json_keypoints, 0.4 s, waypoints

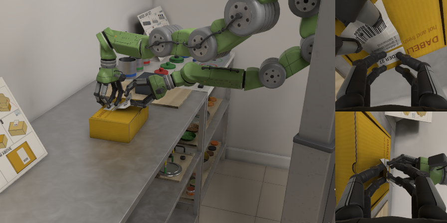R 605 104 130, 69 63 -36, 32 19 93, 22, tips 18 -22 147, 18 17 146, -18 17 147, -18 -20 147. L 682 135 95, 1 0 -100, 10 99 0, 20, tips 18 18 147, 18 -18 147, -18 -18 146, -18 18 146. Base. Camera -418 1240 720, 55 -74 -39, -80 -60 3
{"right": {"points": [522.2, 28.1, 173.7, 597.8, 99.6, 110.3, 611.3, 107.7, 149.5], "thumb": [18.0, -21.6, 146.7], "index": [18.4, 16.7, 146.0], "middle": [-18.4, 17.1, 146.5], "ring": [-18.4, -19.7, 146.9]}, "left": {"points": [681.6, 134.6, 215.1, 684.3, 154.5, 95.2, 680.3, 115.1, 95.1], "thumb": [18.0, 17.7, 146.5], "index": [18.4, -17.9, 146.7], "middle": [-18.4, -17.7, 146.1], "ring": [-18.4, 17.9, 146.3]}, "base": [0.0, 0.0, 0.000]}

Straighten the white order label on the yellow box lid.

{"right": {"points": [524.4, 28.9, 177.1, 595.9, 98.2, 102.3, 617.2, 110.9, 164.0], "thumb": [18.0, -34.6, 145.8], "index": [18.4, 29.7, 146.0], "middle": [-18.4, 30.1, 146.5], "ring": [-18.4, -32.7, 145.9]}, "left": {"points": [681.0, 134.8, 208.3, 682.9, 154.9, 88.3, 678.9, 114.6, 88.3], "thumb": [17.7, 17.9, 146.7], "index": [18.4, -17.8, 146.7], "middle": [-18.4, -17.9, 147.1], "ring": [-18.4, 19.0, 146.6]}, "base": [-0.1, 0.0, 0.000]}
